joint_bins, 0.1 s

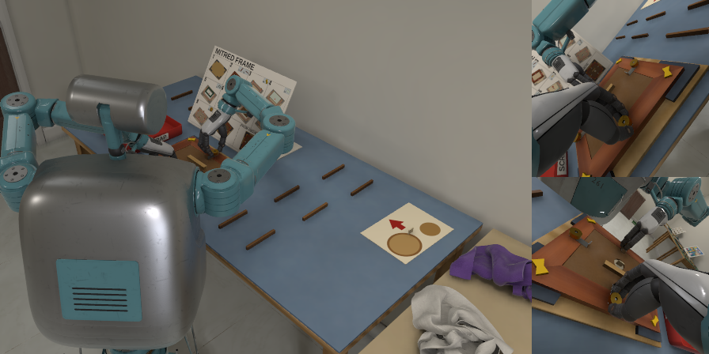R joints 109 32 -86 66 125 -91 -85, 585 -166 50, 1 -1 -100, -51 86 -1, 19, tips 14 30 124, 24 63 126, 6 63 124. L joints 120 26 -96 125 72 -56 47, 443 -25 49, 0 1 -100, -51 86 1, 18, tips 16 -29 124, 24 -63 125, 6 -63 125. Torso joints 126. Base. Camera -851 -381 973, 81 3 -58, 3 -100 0

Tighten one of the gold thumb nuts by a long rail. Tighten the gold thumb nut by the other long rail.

132 140 121 149 124 154 161 9 128 128 128 128 128 128 128 128 128 122 128 132 115 159 131 69 9 128 128 128 128 128 128 128 128 128 128 128 128 128
